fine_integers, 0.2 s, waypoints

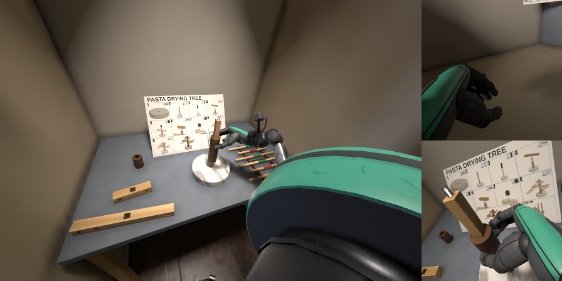R 410 -429 180, 46 72 -52, 84 -54 -1, 34, tips 15 21 124, 24 70 125, 6 70 125, -10 43 56, -22 42 51. L 521 17 673, 49 59 -64, -68 72 15, 20, tips 15 -30 125, 21 -64 125, 4 -64 125, -12 -65 122, -28 -67 109. Base. Head -45 31. Camera 127 -64 532, 52 -61 -60, -70 -70 10
40954,-42866,17994,-21017,-11462,-11700,3405,1461,2088,12419,2359,6984,12506,635,7001,12514,-1032,4297,5597,-2198,4213,5114,52089,1684,67298,-7865,21970,5607,1952,1464,-2959,12456,2096,-6412,12543,412,-6408,12533,-1242,-6477,12173,-2759,-6707,10943,0,0,0,-7916,5449

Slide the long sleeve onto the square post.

40960,-42876,14995,-21041,-11457,-11673,1952,1611,3893,12015,2275,6236,12333,605,6034,12216,-1046,4328,5583,-2154,4191,5131,52089,1703,67316,-7865,21971,5608,1981,1474,-2881,12491,2094,-6474,12582,414,-6422,12539,-1244,-6473,12176,-2747,-6755,10935,-3,-9,-2,-7913,5449
